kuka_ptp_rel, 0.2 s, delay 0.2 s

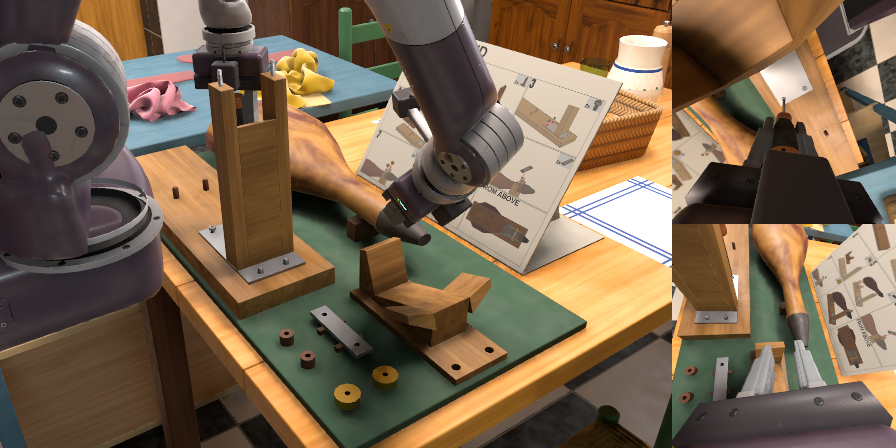R joints 18 11 71 69 68 53 10, 450 -140 923, 24 70 -67, 94 -1 33, 30. L joints -11 10 31 115 0 25 -119, 356 129 951, 0 0 -100, -76 65 0, 30. Torso joints 729. Base. Camera -29 -690 1310, 49 72 -50, 82 -57 -1

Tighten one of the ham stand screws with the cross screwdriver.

L: PTP_REL {A1 0.05, A2 0.05, A3 -0.01, A4 -0.07, A5 0.16, A6 0.14, A7 -8.01}
L: GRIP(0.0)
